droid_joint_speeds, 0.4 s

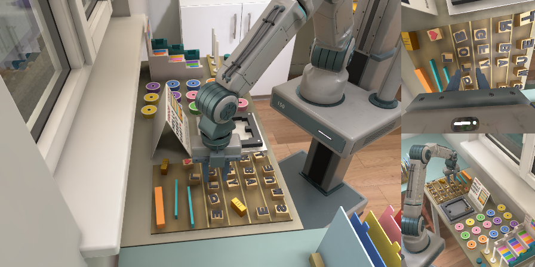R joints -26 38 -17 93 13 51 -57, 595 132 58, 0 0 -100, -87 49 0, 35. Torso joints 454. Base. Camera 883 545 633, -39 -65 -65, -85 53 -2

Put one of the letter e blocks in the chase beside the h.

[-0.12, 0.31, 0.04, -0.57, -0.01, 0.25, 0.29, 0.68, 0.000, 0.000, 0.000, 0.000]
